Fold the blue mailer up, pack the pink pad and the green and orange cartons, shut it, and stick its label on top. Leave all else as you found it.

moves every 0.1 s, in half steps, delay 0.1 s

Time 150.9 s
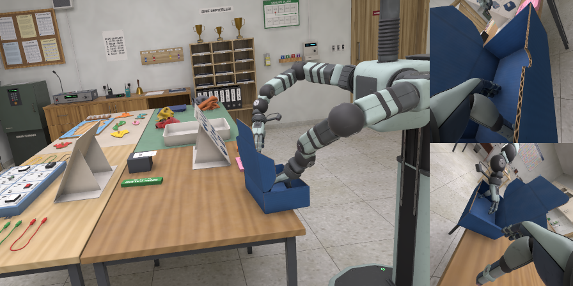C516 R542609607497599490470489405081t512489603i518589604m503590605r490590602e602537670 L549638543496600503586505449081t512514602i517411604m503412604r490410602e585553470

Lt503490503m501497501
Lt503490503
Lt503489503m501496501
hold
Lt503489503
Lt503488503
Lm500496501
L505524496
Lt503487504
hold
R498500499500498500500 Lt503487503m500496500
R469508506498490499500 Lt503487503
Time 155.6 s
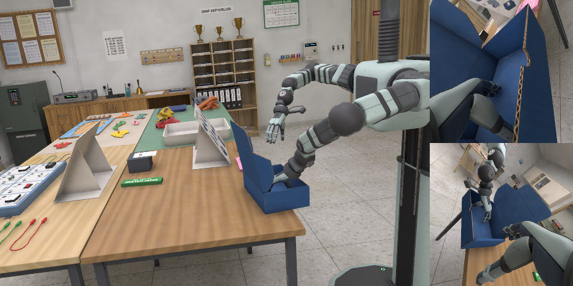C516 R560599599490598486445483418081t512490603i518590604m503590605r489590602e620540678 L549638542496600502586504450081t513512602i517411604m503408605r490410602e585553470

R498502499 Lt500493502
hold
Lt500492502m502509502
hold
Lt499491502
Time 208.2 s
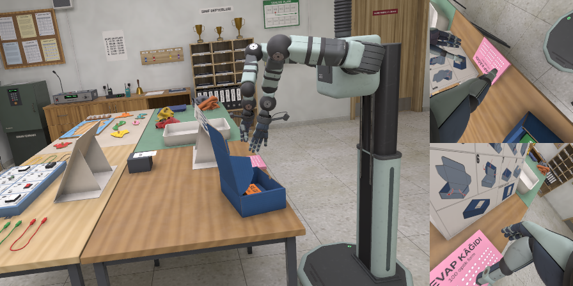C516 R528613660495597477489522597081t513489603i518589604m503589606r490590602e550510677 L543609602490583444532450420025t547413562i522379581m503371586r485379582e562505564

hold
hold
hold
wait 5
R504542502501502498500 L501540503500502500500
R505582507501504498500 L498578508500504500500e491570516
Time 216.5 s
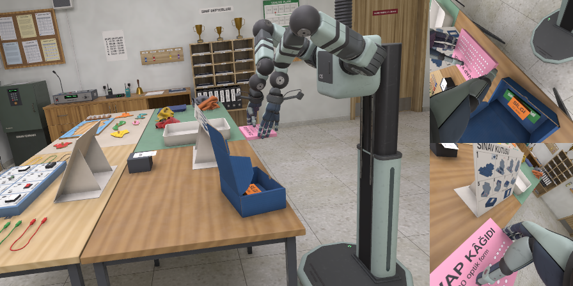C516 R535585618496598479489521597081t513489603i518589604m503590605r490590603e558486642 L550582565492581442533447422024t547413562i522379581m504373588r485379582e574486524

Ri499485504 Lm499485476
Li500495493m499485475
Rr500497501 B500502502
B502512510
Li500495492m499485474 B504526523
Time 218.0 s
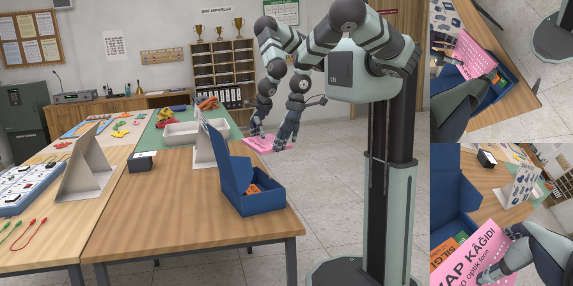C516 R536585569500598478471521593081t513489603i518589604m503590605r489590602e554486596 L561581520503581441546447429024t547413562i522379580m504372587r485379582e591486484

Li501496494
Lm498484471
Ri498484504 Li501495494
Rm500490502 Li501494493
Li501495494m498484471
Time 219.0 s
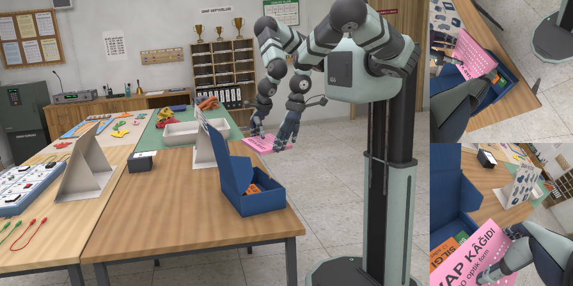C516 R536585568499598478471520593081t513489603i517589604m503590606r490590602e554486595 L561582518503581441546447429025t547413562i522378580m504372587r485379582e592486483

Ri499484504
R495522479r500498501 L482514513i501499498m498484471
R479552468496500498500 L462544500507504504500i501499498m498483469
R465572463 L449562493
R463574464496500498500 L446566494i501498497m498482468
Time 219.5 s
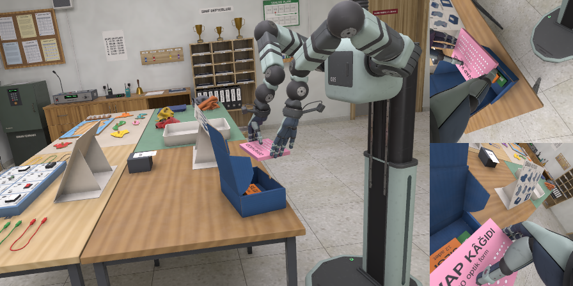C516 R532592566500598479472520594081t513489603i518589604m503589606r490590602e553491592 L557588516503581441546447429024t547413562i522379581m504373587r485379582e590490483

R467570469 L450562500m498482468
R471564473i499484503m500491500r500499500 L456556506508506506500
R475560475 L460552511m499484470e482556499
R475562475 L460552511i501500500m500485472
R483556477 L466546513i500500501
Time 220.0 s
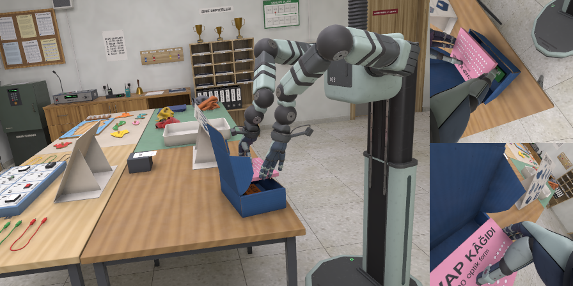C516 R522609562500598479472520594081t513489603i518589604m503590605r490590602e552507584 L546605511502581441546447429026t547413562i523378579m502371585r485379582e583503484

R491548479 L475538516i499501502
R498540483 L485532519
R503538486i499484504 L489530521i499502502m501485473
R506538485r499498501 L490530522
R504538484m500490502 L491530520m501486474
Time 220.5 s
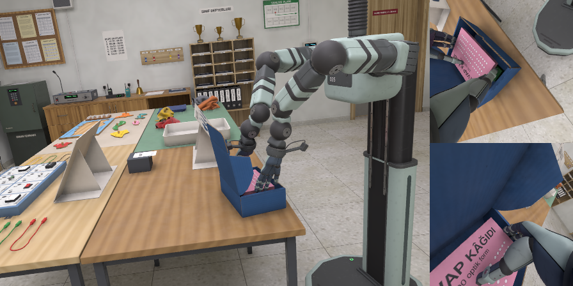C516 R518620561500598479472520594081t513489603i518590604m503590605r490590602e553519581 L542617510502581441546447428025t547413562i522379581m503371585r485379582e580513486

R506528485 L491520520
Rr500498501 L491504520
Ri500483504
Lm499486474
hold
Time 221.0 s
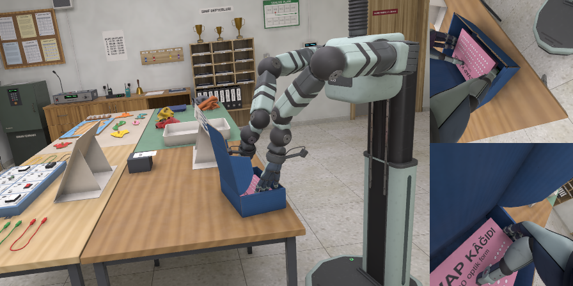C516 R517624561499598479472520594081t513489603i518589604m503590605r489590602e554524580 L541621510501581442546448428025t547413562i522380582m504372587r485379582e579516486

R508502489 L496494516
R507502490 L500494509m500486474
R506500492i499484504 L501492503
R506498494496500498500 L503492499
R506498497i499487503m500494500r500501499 L504492497
R505498498i499489502 L505492496m499487475
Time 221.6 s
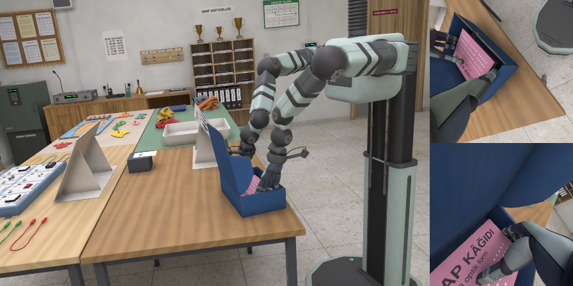C516 R517625561500598478472521594081t513489603i518585606m504586606r489589603e553524580 L541621508501582442546448428025t547412562i522380582m504370584r485379582e580516485

R504498500i499492502m499498500 L505492496
R504498502i499493501m499500500 L504492493t500501502m499490479e512500482
Ri499496501m500502500 L503494495t501502502m499490479e511502483
Ri499498500m500504499
Ri500499500m500505499 L502498501m499492484
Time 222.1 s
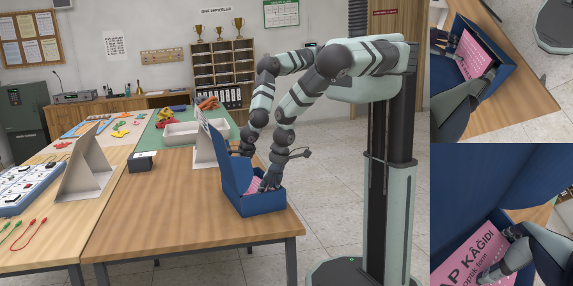C516 R517625561500597478472522594080t513489603i517582606m503582607r489590602e553523581 L542620505501583444546450427026t545411560i522380582m504365576r485379582e583515481

R502498501i500499500m500506498 Lt503503503m499494486
R503480504i500499500m500506498 L501480503t504503504m499494488
R503454504i500501500m501507498 L504454502m500495489
R513434505m501507498 L514434508t501502504m500496493
R530428512i500506498m501502499 L531430510500500500500t498500500m500504508
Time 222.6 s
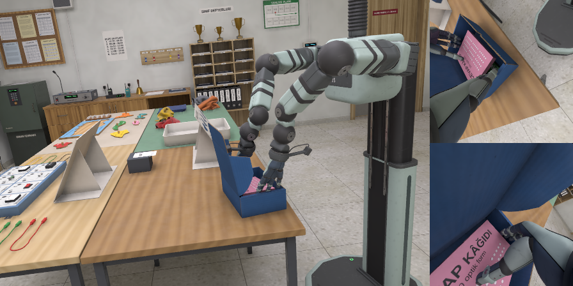C516 R517621561500597477472522593081t513489603i517582606m503589605r489590602e552519582 L542616505500583444545450426032t548414563i522380582m503360566r485379581e584512480

R548428517i501506498m500499500 L549430515t498499499m501509516e526452482
R561430521m500498501 L562430520m501509515e528454481
R550450518500500500500 L551450516m500506510
R525478509i500503499 L523478508m500504506
L504496502m500504505
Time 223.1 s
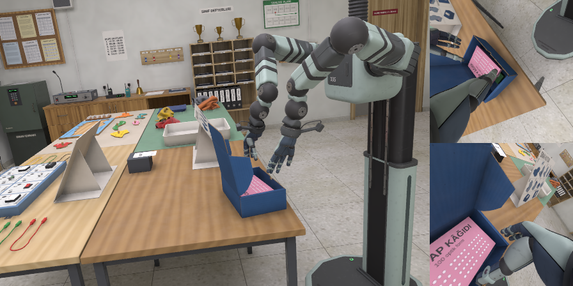C516 R529603564500597477472522593081t513489603i518587605m504590605r489590602e551501588 L554599509499583444546450426027t547413563i522380582m504368581r485379581e590499476

Lm500503503
R499500502
L504498502
hold
R503498504 L507496504
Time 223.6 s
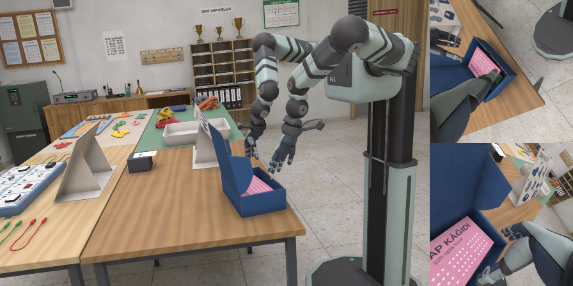C516 R529603564500597477472522593081t513489603i518589604m504590605r489590602e551501589 L554599509500583444545450426025t547413563i522380582m504371585r485379581e590499476

hold
R501498503
hold
hold
hold
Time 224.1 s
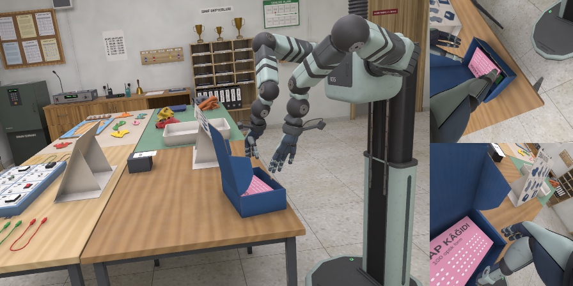C516 R529603565500597477472522593081t513489603i518589604m504590605r489590602e551501589 L555598509500583444545450426025t547413563i522380582m504371585r485379581e590499476

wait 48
Lt509506503i499504504m500502502r500500501
Lt519527517i498511512m500511510r501504505
Lt512553532i496524519m500522516r502515513
Lt484573539i496525518m500529515r503520515
Lt451575527i497520512m500526511r503524514
Lt453551512i499510504m500517505r503517509
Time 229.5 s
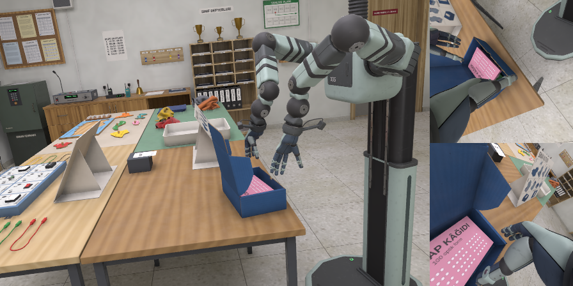C516 R529603565500597477472522593081t513489603i518589604m504590605r489590602e551501589 L555598509500583444545450426049t562458592i519401600m504392600r487391593e590499476

Lt469529500m500510502r502512505
hold
Lt495505498r500503501
B501501499
B507504493
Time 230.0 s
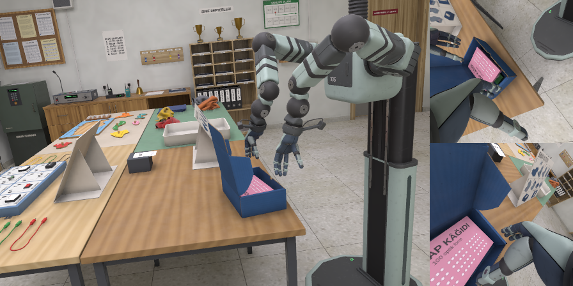C516 R529603565500597477472522593081t513489603i518589604m504590605r489590602e551501589 L555598509500583444545450426081t514510603i517414605m504410605r490410602e590499476

B516508485
B520509481
B515507486
hold
hold
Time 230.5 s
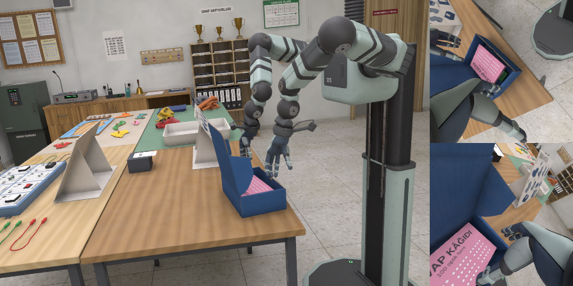C516 R522604564500597477476522595081t513489603i518589604m504590605r489590602e546501588 L545599507498583444542450424081t513511603i517414605m504410605r490410602e580499474

hold
hold
hold
hold
hold
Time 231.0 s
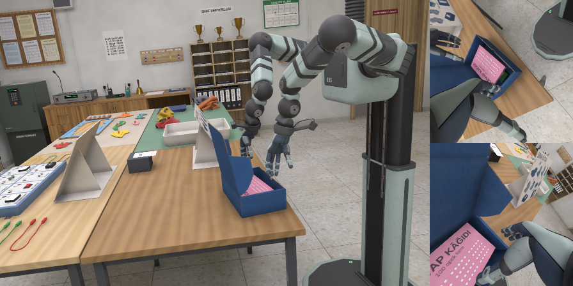C516 R524603565499597477476522595081t513489603i518589604m504590605r489590602e546501588 L547598508497583444542450424081t513511603i517414605m504410605r490410602e580499474

hold
hold
hold
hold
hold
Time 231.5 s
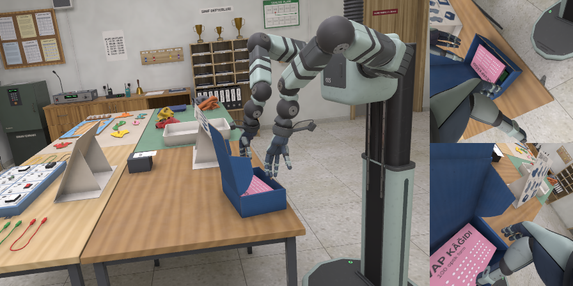C516 R523603565499597477476522595081t513489603i518589604m504590605r489590602e546501588 L546598508497583444542450424081t513511603i517414605m504410605r490410602e580498474

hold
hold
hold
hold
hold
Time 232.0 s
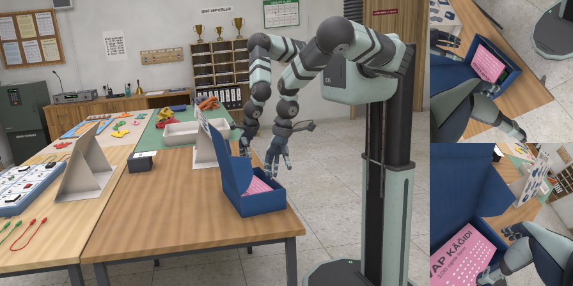C516 R523603565499597477476522595081t513489603i518589604m504590605r489590602e546501588 L546598508498583444542450424081t513511603i517414605m504410605r490410602e580499474

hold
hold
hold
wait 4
R504476509506486501500
R509454516513470500500
